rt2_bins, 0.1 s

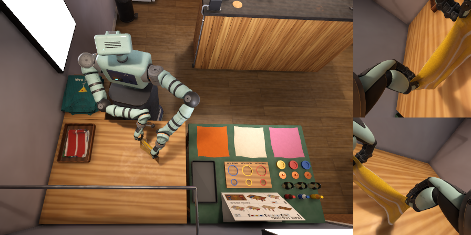R 402 191 179, 13 20 -97, 83 -56 0, 0, tips 14 37 102, 18 49 104, 4 49 104. L 491 327 179, 13 21 -97, -83 56 1, 1, tips 14 -35 103, 18 -48 105, 4 -49 105. Base. Camera 715 455 1495, -37 -4 -93, -21 98 4

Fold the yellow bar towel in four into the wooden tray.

0 129 129 127 128 128 128 255 128 128 128 128 128 128 128 128 128 129 129 127 128 128 128 255 128 128 128 128 128 128 128 128 128 128 128 127
